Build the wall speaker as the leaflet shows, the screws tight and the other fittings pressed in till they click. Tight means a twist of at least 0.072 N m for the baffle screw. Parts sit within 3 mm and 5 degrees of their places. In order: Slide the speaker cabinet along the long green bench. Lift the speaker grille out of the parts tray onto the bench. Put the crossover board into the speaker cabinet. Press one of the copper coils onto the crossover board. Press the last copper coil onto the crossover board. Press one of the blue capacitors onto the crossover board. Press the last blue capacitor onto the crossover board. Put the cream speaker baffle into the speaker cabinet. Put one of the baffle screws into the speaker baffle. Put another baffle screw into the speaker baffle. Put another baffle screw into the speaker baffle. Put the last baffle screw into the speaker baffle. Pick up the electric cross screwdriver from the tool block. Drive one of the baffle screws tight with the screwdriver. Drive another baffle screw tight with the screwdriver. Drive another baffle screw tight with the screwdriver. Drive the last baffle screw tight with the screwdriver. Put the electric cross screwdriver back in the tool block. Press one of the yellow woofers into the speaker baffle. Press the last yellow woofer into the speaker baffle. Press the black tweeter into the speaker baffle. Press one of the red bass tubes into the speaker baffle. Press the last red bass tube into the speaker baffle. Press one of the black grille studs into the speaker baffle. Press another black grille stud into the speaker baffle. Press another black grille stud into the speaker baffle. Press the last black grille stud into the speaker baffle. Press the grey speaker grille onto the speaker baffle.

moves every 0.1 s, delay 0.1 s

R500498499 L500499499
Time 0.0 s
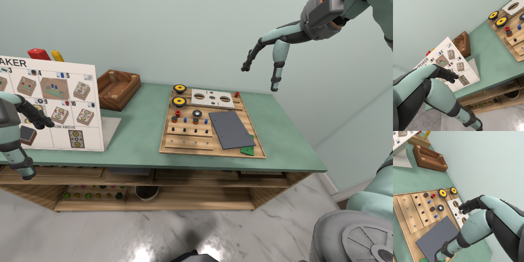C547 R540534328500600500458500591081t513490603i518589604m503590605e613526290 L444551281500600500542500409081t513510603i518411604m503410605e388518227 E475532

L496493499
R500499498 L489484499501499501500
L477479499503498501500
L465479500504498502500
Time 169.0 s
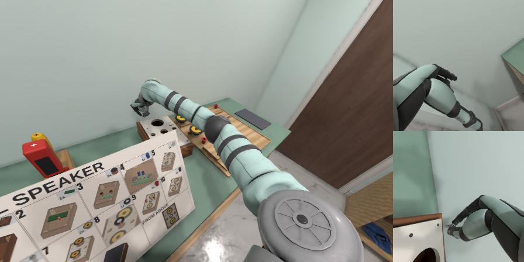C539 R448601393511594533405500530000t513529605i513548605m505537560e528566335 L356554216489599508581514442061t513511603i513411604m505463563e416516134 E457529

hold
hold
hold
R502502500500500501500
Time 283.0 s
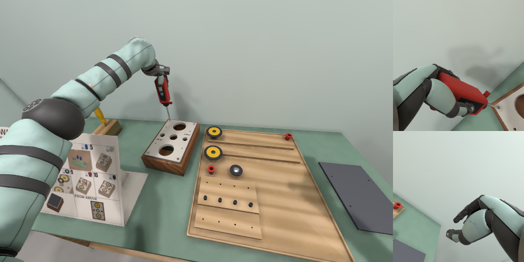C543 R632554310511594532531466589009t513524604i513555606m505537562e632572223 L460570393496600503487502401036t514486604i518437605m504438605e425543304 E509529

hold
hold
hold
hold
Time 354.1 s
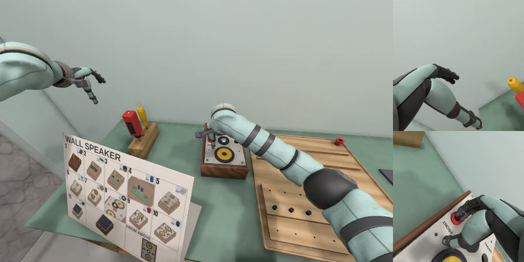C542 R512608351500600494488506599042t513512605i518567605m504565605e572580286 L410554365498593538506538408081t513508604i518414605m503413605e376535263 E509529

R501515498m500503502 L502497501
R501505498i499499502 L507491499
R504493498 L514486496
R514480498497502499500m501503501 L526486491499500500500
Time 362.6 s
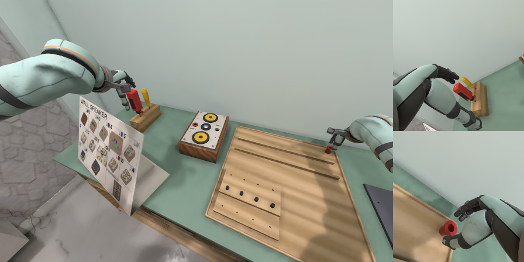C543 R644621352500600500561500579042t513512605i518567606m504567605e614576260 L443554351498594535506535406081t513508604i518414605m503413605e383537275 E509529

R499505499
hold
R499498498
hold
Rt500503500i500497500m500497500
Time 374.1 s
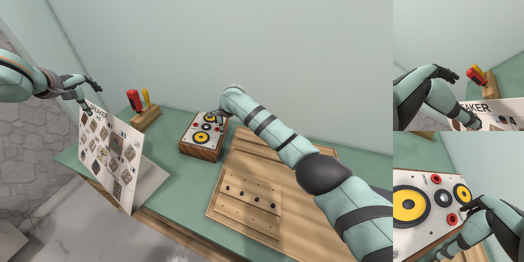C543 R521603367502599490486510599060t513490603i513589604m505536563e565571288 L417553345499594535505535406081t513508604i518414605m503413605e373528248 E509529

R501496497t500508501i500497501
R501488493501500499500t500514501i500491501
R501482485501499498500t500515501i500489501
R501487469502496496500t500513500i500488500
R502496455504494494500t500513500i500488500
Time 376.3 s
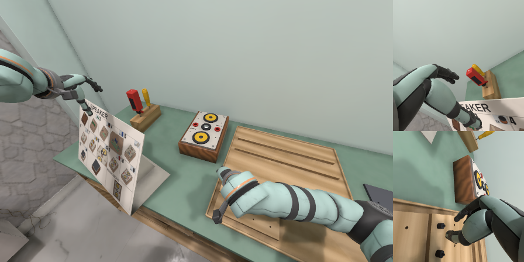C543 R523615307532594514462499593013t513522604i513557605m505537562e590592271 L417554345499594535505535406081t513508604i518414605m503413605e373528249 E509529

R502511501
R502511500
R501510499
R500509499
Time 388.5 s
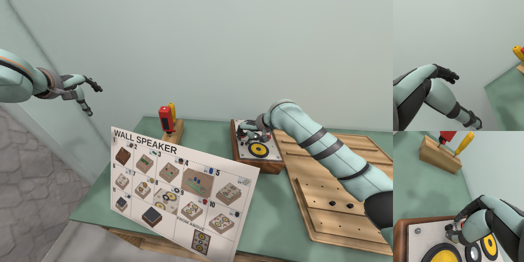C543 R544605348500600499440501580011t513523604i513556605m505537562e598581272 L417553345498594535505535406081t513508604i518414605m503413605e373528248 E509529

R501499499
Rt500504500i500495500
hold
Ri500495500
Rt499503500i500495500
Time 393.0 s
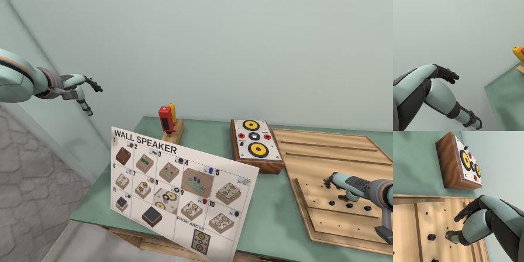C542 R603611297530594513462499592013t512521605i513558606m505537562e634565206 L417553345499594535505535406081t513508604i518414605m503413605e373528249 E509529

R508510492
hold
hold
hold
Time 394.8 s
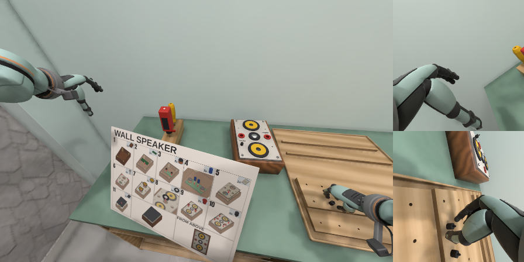C542 R606623294532594513464500593013t512521605i513558606m505537562e632574201 L417554345498594535505535406081t513508604i518414605m503413605e373528249 E509529

hold
hold
Rt500503500i500496500
Rt500505500i500494500
R500498500t500505500i500493500
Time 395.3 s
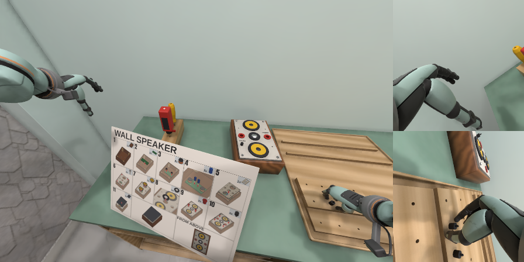C542 R606623295532594513464500593011t512523605i513556606m505537562e632574201 L417554345498594535505535406081t513508604i518414605m503413605e373528249 E509529

Rt500505500i501493500
R500498499t500505500i501493500
Rt500505500i501493500
Rt501503499i501495498
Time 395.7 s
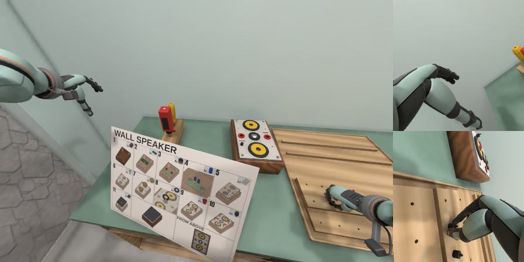C542 R606623295532594513464500593003t513527605i513549607m505537562e632574201 L417554345498594535505535406081t513508604i518414605m503413605e373528249 E509529

Rt501506498i501493497m500500498
Rm500500497
hold
Rt500505498m500500497
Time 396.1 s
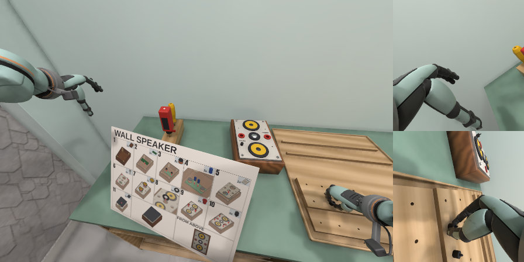C542 R606623295532594513464500593002t513528605i513548606m505537560e632574201 L417554345498594535505535406081t513508604i518414605m503413605e373528249 E509529

hold
hold
Rm500500498
hold
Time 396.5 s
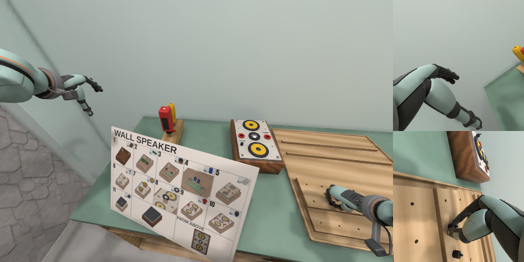C542 R606623295532594513463500593002t513527604i513548606m505537558e632574201 L417554345498594535505535406081t513508604i518414605m503413605e373528249 E509529

hold
R500494499
R500489499
R500486499
R500485498
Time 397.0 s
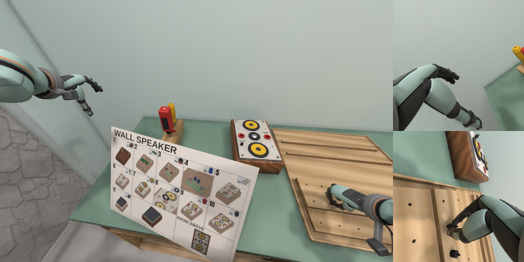C542 R606621295532594513463499593003t513527604i513548606m505537557e632572201 L417553345498594535505535406081t513508604i518414605m503413605e373528249 E509529

R500489499
hold
R500498499
hold
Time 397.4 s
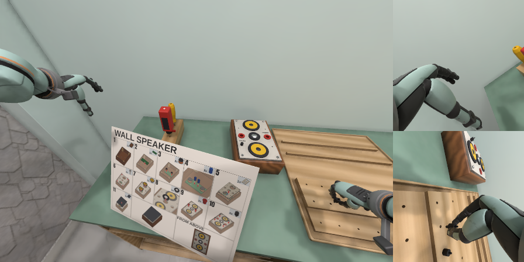C542 R606617295532594513464500593003t513527604i513548606m505537557e633569202 L417554345498594535505535406081t513508604i518414605m503413605e373528249 E509529

R499497500
R497490504
R493482510
R485479521
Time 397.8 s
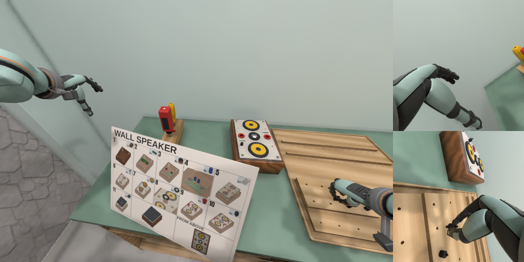C542 R605614296532594513464500593003t513527604i513548606m505537557e633568203 L417553345498594535505535406081t513508604i518414605m503413605e373528249 E509529

R480480532e499508544
R477482538e495518550
R475484539e490520553
R474485540
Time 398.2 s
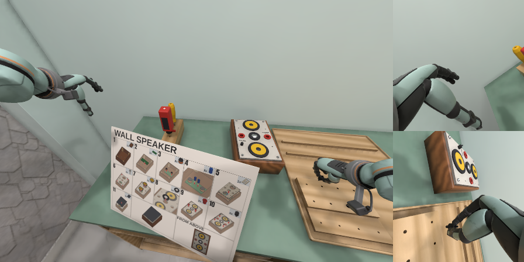C543 R596607311532594512464500593003t513527604i513548606m505537557e633570220 L417553345498594535505535406081t513508604i518414605m503413605e373528249 E509529

R474484540
R474484539
R474486539
R474489539
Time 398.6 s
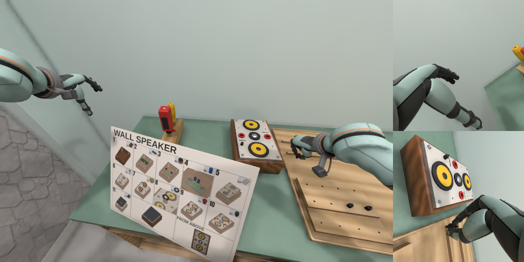C543 R584601329532594512464500593003t513527604i513548606m505537557e625576243 L417553345498594535505535406081t513508604i518414605m503413605e373528249 E509529

R476492538
R482500529
R489507518
R495506507
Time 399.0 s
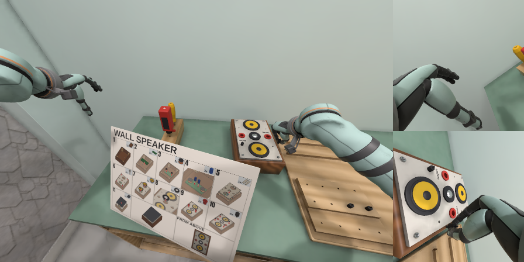C543 R575600343532594512463501593003t513527604i513548606m505537557e614577259 L417553345498594535505535406081t513508604i518414605m503413605e373528248 E509529

R499501501
hold
hold
hold
hold
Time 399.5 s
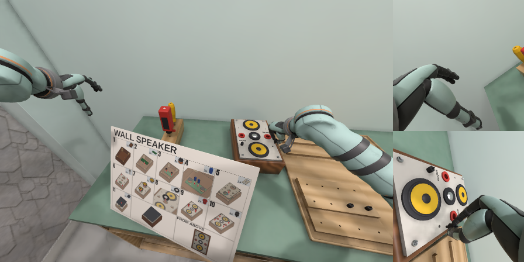C543 R574601345532594513463500593003t513527604i513548606m505537557e612579261 L417553345498594535505535406081t513508604i518414605m503413605e373528248 E509529

hold
R502498498
hold
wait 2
R500504501501499499500
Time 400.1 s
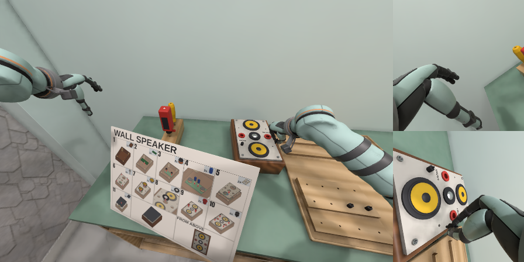C543 R574601345532594513463500593003t513527604i513548606m505537557e612579261 L417553345498594535505535406081t513508604i518414605m503413605e373528249 E509529

R499510502t502506498i501495498m500500499
R499510501
R500507500500500499500
R500503499
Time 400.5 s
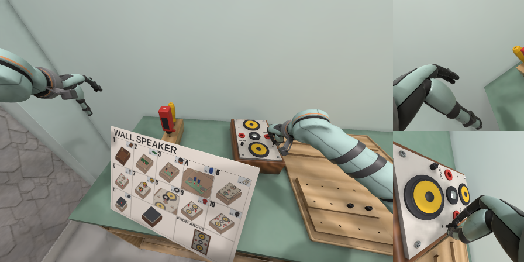C543 R574605345533593514463499593002t514528604i513548605m505537556e612581261 L417553345498594535505535406081t513508604i518414605m503413605e373528249 E509529

Rt500505499
hold
hold
R501499499
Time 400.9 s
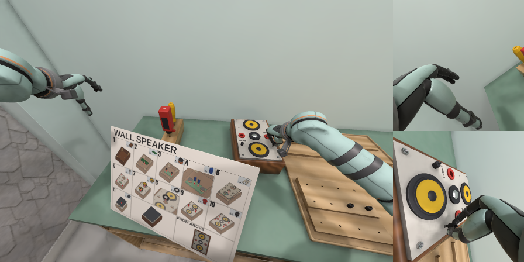C543 R574606345534593514463500593002t514528604i514548605m506537556e611581261 L417553345498594535505535406081t513508604i518414605m503413605e373528248 E509529

R501499499501500500500
hold
R500499498
hold
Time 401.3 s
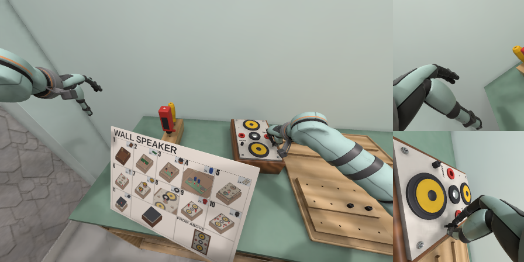C543 R574606346534593515463499593002t514528604i514548605m506537556e612581260 L417553345498594535505535406081t513508604i518414605m503413605e373528248 E509529

hold
R501500499
R501501499
R501503499
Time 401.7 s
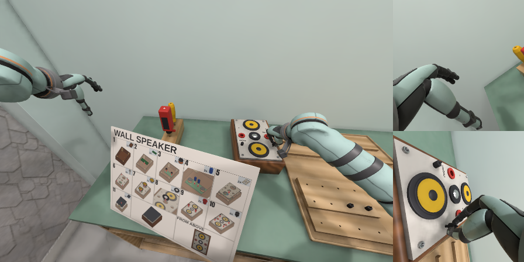C543 R574607345534593515463499593002t514528604i514548605m506537556e612582260 L417553345498594535505535406081t513508604i518414605m503413605e373528249 E509529

R500504499
hold
hold
hold
Rt499503499i500497499
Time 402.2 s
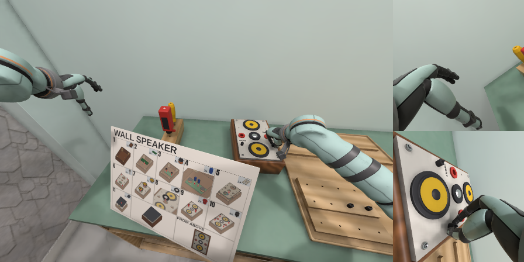C543 R574608345534593515463499593002t514528604i514548605m506537556e612583260 L417553345498594535505535406081t513508604i518414605m503413605e373528248 E509529

Rt501500500i500499500
Rt500499500i500501500
Rt500498500i500502500
Rt500498500i500502500
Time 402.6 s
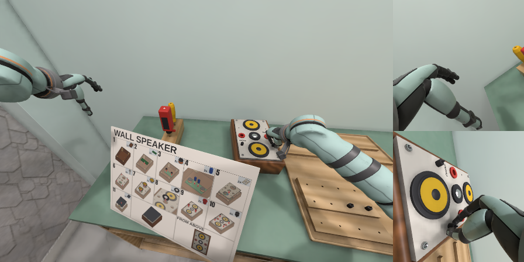C543 R574608345534593515463499593004t514526604i513549606m506537556e612583260 L417553345498594535505535406081t513508604i518414605m503413605e373528249 E509529

Rt500497500i500503500
Ri500505500m500500502
Rt499499500
Ri499503500
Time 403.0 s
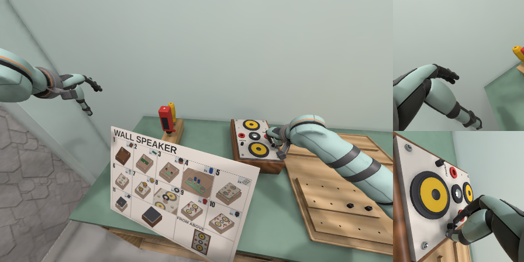C543 R574608345534593515463499593009t514523604i513553605m506537557e612582260 L417553345498594535505535406081t513508604i518414605m503413605e373528249 E509529

Rm500500502
R501498499499500504500
R502496499496500510500m500500502
R503494499494500514500m500500502
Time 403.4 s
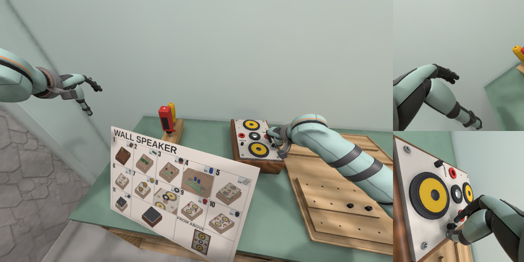C543 R574608345529595513463499593010t513523604i513555605m506537559e612582260 L417553345499594535505535406081t513508604i518414605m503413605e373528249 E509529

R503493500494500515500
R503494500494500515500m500500502
R503494499495499515500
R502494499496500511500m500500502
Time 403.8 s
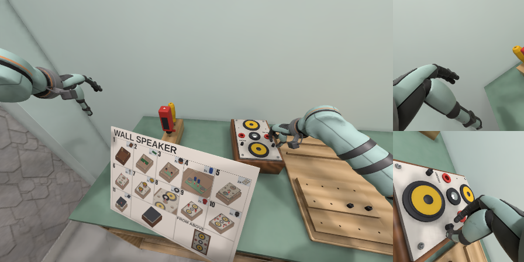C543 R575606345507600503463499593010t513523604i513555606m506537561e613581259 L417553345498594535505535406081t513508604i518414605m503413605e373528249 E509529

R501496499498500505500
hold
hold
Rt500502500i500496500
Rt500505500i501494500
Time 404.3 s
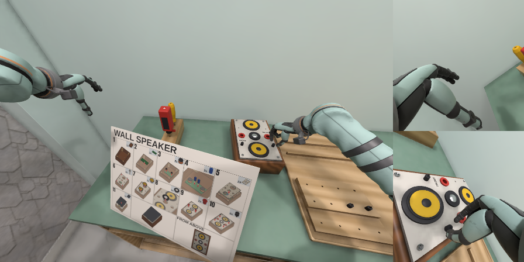C543 R575605345500600501462499593010t513523604i513555605m506537563e613580259 L417553345498594535505535406081t513508604i518414605m503413605e373528248 E509529

Ri501494500
Rt500504500i501494500
Rt500504500i501494500
Rt500504500i501494500
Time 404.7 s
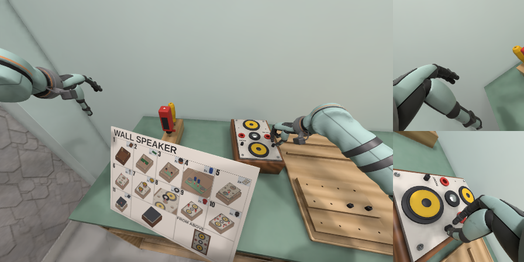C543 R575605345500600501462499593002t513528604i513549606m506537563e613580259 L417553345498594535505535406081t513508604i518414605m503413605e373528248 E509529

Rt500504500i501495499
Rt500504500i500496499
Rt500504500i500499500
Rt500501500i500499500
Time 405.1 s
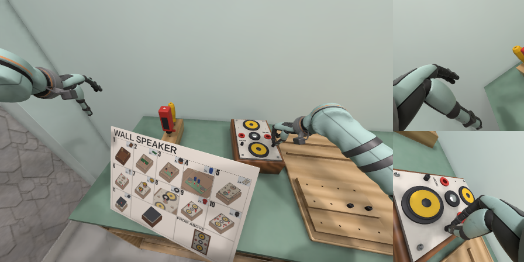C543 R575605345500600501462499593000t513532605i514544606m506537563e613580259 L417553345498594535505535406081t513508604i518414605m503413605e373528248 E509529

Rt500505498i501492497m500500499
Rt500505498m500500497
R501500499t500507498i501492497
R501503499m500500497
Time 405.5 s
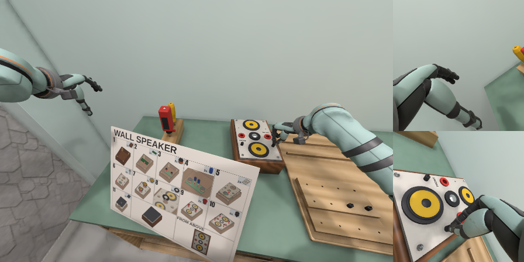C543 R574605345500600501462499593000t513534604i514541605m506537561e613580259 L417553345498594535505535406081t513508604i518414605m503413605e373528249 E509529

R501507499
R501510499
R502512499m500500499
R503513500t502508497
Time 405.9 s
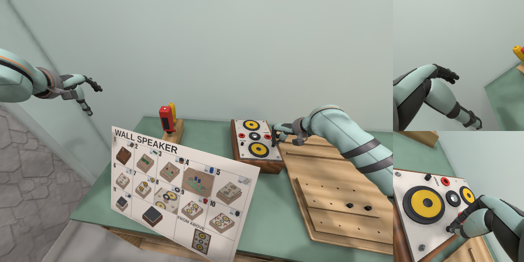C542 R575606346500600501462499593000t512534605i515540604m506537559e614581260 L417553345499594535505535406081t513508604i518414605m503413605e373528249 E509529

R503516500t502509497i501494498m500500499
R504516500t502511496i501493497m500500498
Rt502512496i501493497
Rt503515495i502490495m500500498
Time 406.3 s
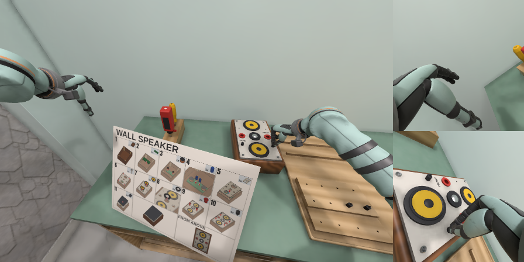C542 R575607347499600502462498593000t511533605i515538604m506537557e614582260 L418554346499594535505535406081t513508604i518414605m503413605e374529251 E509529

Rt503517495i502489495
R504514499t502513496i502492496
R504504499t500504499i500497499
R506492498t500498500i500501500m500500501
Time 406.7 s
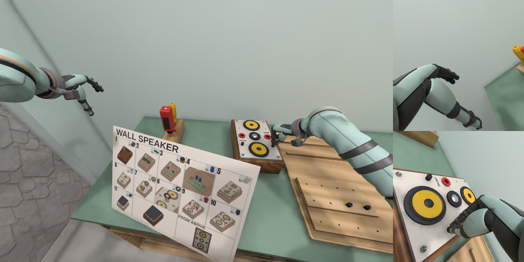C542 R575607347499600502462498593000t511533605i515538604m506537555e614582261 L418554346499594535505535406081t513508604i518414605m503413605e374529251 E509529

R514484486500502497500t501498500
R524479472502504495500t501498500i499502501e520489477
R528487461502505494500t502496499i499509501m500500502
R530498457502506493500t502492499i498516501m500500504
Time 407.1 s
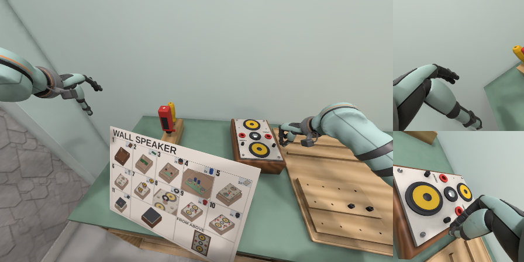C543 R580602339503600502465499594000t510529605i515538604m506537556e618578253 L417553345499594535505535406081t513508604i518414605m503413605e373528248 E509529

R531505458501506493500t502490500i498516501m500500505
R531508460501505493500t501493500m500499503
R532508460501505492500t501498500m500500502
R532507458501506492500i500502500e514485454
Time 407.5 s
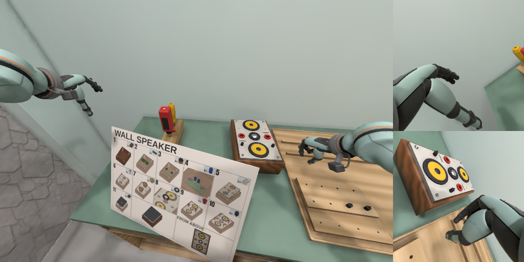C542 R594604322514599505473499596012t512521605i513555606m506536561e629574235 L417553345499594535505535406081t513508604i518414605m503413605e373528249 E509529

R532507458501506493500
R531508458501506493500
R530510459501506493500e502483457
R528513463501505493500e499495458
